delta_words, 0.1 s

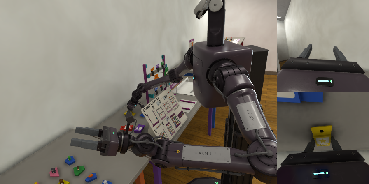R -171 788 1419, -43 88 22, -45 0 -89, 53. L -222 318 461, -92 -37 -12, -20 17 97, 74. Base. Camera 800, -4 39 92, 99 11 0

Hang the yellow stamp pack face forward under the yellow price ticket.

R right 1 up 17 near 1 tipaway 0 close 1 L right 0 B500500500
